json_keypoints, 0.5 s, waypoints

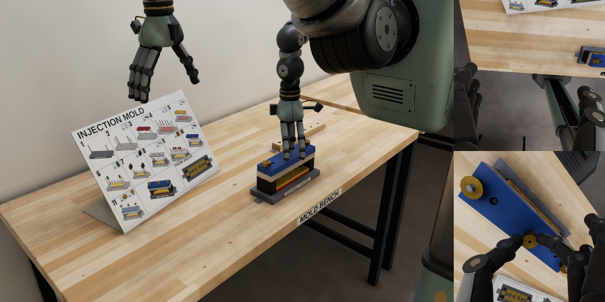R 405 -40 140, -4 2 -100, -76 65 4, 16, tips 0 -18 145, 23 77 145, 0 16 147, -23 78 145. L 438 350 413, 0 0 -100, 0 -100 0, 126, tips 0 76 145, 23 -74 147, 0 -74 147, -23 -74 147. Base. Camera -247 810 655, 66 -60 -45, -69 -73 -4
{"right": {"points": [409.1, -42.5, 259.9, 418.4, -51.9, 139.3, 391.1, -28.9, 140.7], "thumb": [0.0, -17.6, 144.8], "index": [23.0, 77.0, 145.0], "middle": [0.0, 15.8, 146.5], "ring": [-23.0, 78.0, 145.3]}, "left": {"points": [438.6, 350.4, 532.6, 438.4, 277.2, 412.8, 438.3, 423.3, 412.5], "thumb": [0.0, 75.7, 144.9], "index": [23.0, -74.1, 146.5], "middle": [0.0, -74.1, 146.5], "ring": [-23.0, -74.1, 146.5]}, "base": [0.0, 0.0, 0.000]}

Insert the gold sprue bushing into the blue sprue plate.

{"right": {"points": [408.3, -43.1, 248.8, 412.1, -48.0, 128.5, 395.7, -34.1, 129.3], "thumb": [0.0, -15.6, 143.8], "index": [23.0, 77.1, 145.0], "middle": [0.0, 12.8, 145.5], "ring": [-23.0, 78.2, 145.2]}, "left": {"points": [438.7, 351.0, 532.4, 438.5, 277.8, 412.5, 438.4, 423.9, 412.4]}, "base": [0.3, -0.6, 0.000]}
